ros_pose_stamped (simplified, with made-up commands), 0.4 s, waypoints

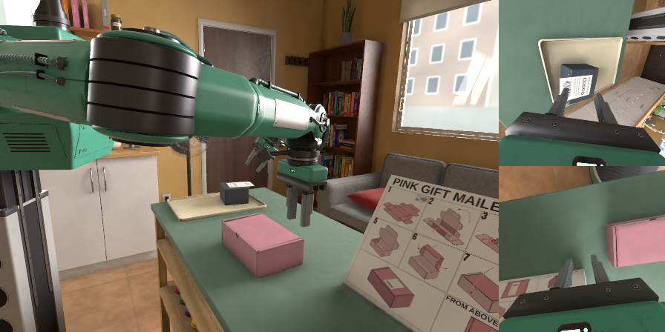R 634 -209 197, -2 -1 -100, -42 91 0, 36. L 598 464 171, -58 -9 -81, -80 -11 58, 51. Base. Camera 476 -792 436, 8 98 -21, 100 -8 1
right_pose: {position: {x: 0.6336, y: -0.2087, z: 0.1975}, orientation: {x: 0.217, y: -0.976, z: 0.001, w: 0.008}}
right_gripper: {position: 0.0359}
left_pose: {position: {x: 0.5985, y: 0.4635, z: 0.1707}, orientation: {x: 0.717, y: -0.626, z: -0.198, w: 0.235}}
left_gripper: {position: 0.0512}
base: {forward: 0.0000, left: 0.0000, turn_left: 0.000}

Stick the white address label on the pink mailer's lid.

right_pose: {position: {x: 0.6338, y: -0.2088, z: 0.1973}, orientation: {x: 0.217, y: -0.976, z: 0.000, w: 0.009}}
left_pose: {position: {x: 0.6161, y: 0.4941, z: 0.1314}, orientation: {x: 0.730, y: -0.591, z: -0.216, w: 0.266}}
base: {forward: -0.0001, left: 0.0001, turn_left: 0.000}
